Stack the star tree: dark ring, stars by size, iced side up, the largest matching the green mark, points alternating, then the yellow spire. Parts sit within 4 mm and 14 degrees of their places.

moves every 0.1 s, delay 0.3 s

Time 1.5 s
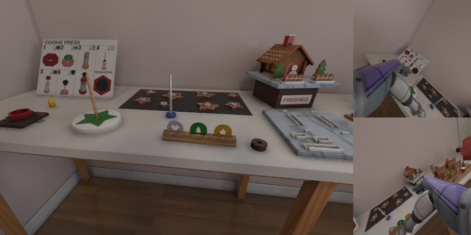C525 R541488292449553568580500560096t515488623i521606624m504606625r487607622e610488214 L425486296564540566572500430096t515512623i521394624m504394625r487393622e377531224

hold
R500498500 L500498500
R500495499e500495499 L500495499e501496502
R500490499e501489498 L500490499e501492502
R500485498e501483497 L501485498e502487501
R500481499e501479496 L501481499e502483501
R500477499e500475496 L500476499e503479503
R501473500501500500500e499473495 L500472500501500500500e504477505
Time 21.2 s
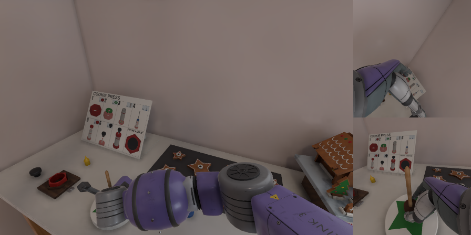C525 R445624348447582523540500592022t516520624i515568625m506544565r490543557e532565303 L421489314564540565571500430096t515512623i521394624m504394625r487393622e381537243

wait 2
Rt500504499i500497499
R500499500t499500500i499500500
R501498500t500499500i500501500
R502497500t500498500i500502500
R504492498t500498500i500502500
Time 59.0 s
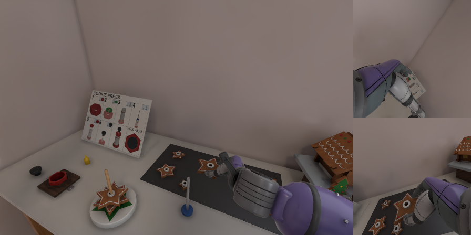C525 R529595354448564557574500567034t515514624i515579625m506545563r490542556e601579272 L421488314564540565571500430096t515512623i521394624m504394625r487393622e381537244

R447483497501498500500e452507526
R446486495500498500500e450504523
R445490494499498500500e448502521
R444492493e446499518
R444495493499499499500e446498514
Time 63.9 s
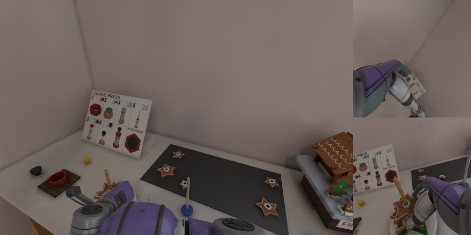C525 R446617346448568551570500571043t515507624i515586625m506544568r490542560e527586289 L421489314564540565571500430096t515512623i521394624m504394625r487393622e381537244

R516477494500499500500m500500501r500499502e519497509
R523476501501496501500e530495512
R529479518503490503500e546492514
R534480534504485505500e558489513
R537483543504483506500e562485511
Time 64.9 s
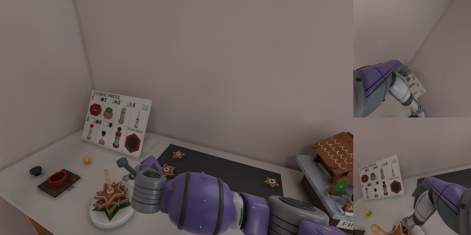C525 R466601359431560541551500586043t515507624i515586625m506544574r490540566e557580297 L421488314564540565571500430096t515512623i521394624m504394625r487393622e381537244

R540520537499486498500
R538529531499488497500
R534536525499490496500
R527538519499493497500
R519536514500496497500
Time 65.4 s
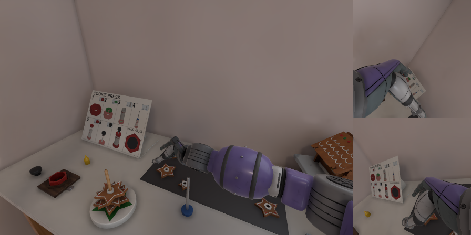C525 R484603379421559519524500597043t515507624i515586625m506544574r490540566e574567299 L421488314564540565571500430096t515512623i521394624m504394625r487393622e381537244

R514534510500498498500
R507527505500499499500
R503518503
R501511500
hold
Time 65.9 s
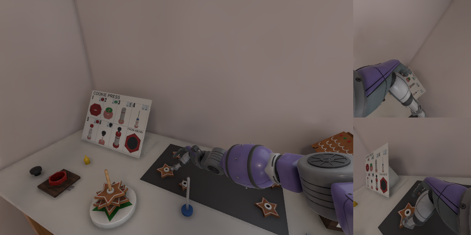C525 R497621388422562509512500599043t515507624i515586625m506544574r490540566e568558304 L421488314564540565571500430096t515512623i521394624m504394625r487393622e381537244

hold
hold
hold
R492505501
R485509502
R483514502
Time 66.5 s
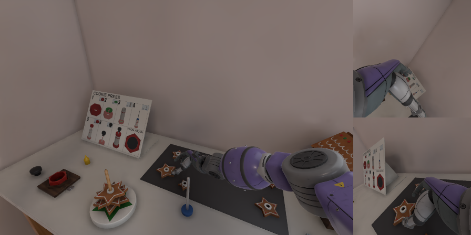C525 R498626388423563509512500599043t515507624i515586625m506544574r490540566e565559305 L421488314564540565571500430096t515512623i521394624m504394625r487393622e381537244

R488515502
R493513501
R497509501
R499505501
hold
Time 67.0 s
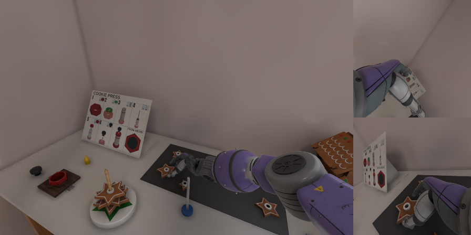C525 R493631389423563509512500599043t515507624i515586625m506544574r490540566e556562305 L421488314564540565571500430096t515512623i521394624m504394625r487393622e381537244

hold
hold
Rt500505500i500495500
hold
Ri500495500
Rt500504500i500495500
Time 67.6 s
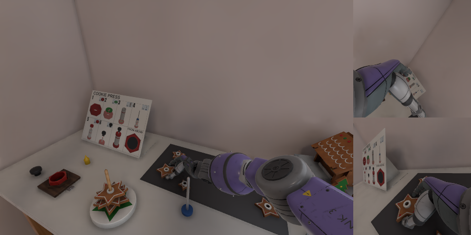C525 R492633389423563509512500599043t515507624i515586625m506544574r490540566e553564305 L421488314564540565571500430096t515512623i521394624m504394625r487393622e381537244

Ri500495500
Rt500503500i500495500
Rt500504500i500495500
Rt500499500i499500500
Rt500505500i500495500r500500499
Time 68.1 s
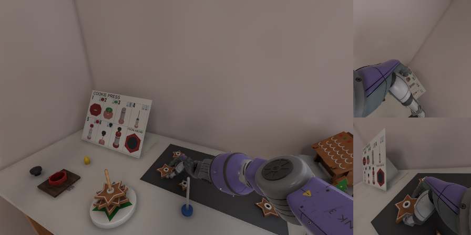C525 R492633389423563509512500599033t516513624i515578625m506544574r490540566e553564305 L421488314564540565571500430096t515512623i521394624m504394625r487393622e381537244

Rt500510499i501490499m500500497r500500497
Rt500515498i501486497
Rm500500497r500500497
R500496500t500516498i501485497m500500497r500500497
R500488500m500500497
R499477499m500500497r500500497
R497469496500499501500t501516498m500500497r500500497
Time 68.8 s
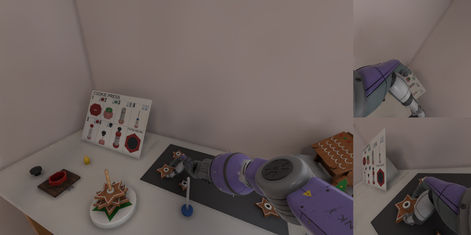C525 R492633389423563509512500599030t515515624i515576625m506544571r490540563e553564305 L421488314564540565571500430096t515512623i521394624m504394625r487393622e381537244

R493462490500498502500
R488458484500496503500m500500497r500501498
R483455479501496503500
R478456475501497504500
R474461472500498504500m500501498r500501499
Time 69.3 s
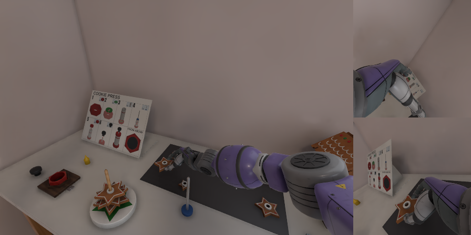C525 R490619387422562508511501599029t515515625i515576625m506544566r490540558e564560305 L421488314564540565571500430096t515512623i521394624m504394625r487393622e381537244

R470462470500499504500
R468467469e500505498
R466469467500501501500r499501499e494503501
R464471467500502499500e487501504
R462473467500502498500e480501506
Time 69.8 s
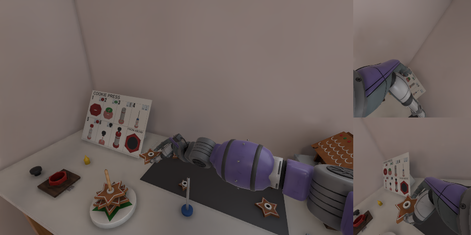C525 R477598373418557506507500600030t515516625i515576625m506545563r490542557e574564300 L421488314564540565571500430096t515512623i521394624m504394625r487393622e381537244

R460476466500502497500e473499508
R459481467499503496500e468498509
R461489469499503496500e465499508
R469502476499502497500
R478510483500501498500
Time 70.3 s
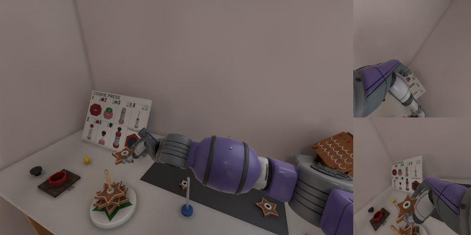C525 R459585357420560509511500599030t515516625i515576625m506545563r489543556e567565302 L421489314564540565571500430096t515512623i521394624m504394625r487393622e381537244

R490513493500501499500
R497510498
R501506500
hold
hold
